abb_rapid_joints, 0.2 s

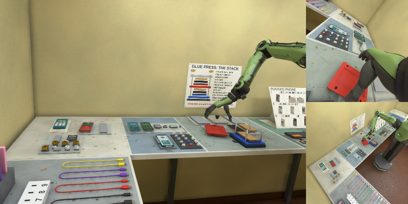R joints -53 104 116 -31 111, 408 -405 96, 3 0 -100, 99 -14 3, 96, tips 15 -23 117, 21 116 118, 4 117 119, -12 117 115. Torso joints 726. Base. Camera 825 894 478, -2 -97 -23, -100 0 7
MoveAbsJ [-52.9,104.3,115.8,-30.7,110.6], vmax, fine, tool0;
g_MoveTo 96.0;
Set_thumb [14.7,-22.6,117.3];
Set_index [21.2,116.5,118.2];
Set_middle [4.0,117.3,119.3];
Set_ring [-12.3,117.4,115.3];
Set_torso [726.0];
Set_base [0.0,0.0,0.0];

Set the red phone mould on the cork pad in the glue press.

MoveAbsJ [-52.9,104.4,115.7,-30.6,110.7], vmax, fine, tool0;
Set_thumb [14.8,-22.7,117.3];
Set_index [20.9,117.1,117.9];
Set_middle [4.2,117.7,119.3];
Set_ring [-12.4,117.4,115.3];
Set_torso [698.1];
Set_base [-0.1,0.0,0.0];
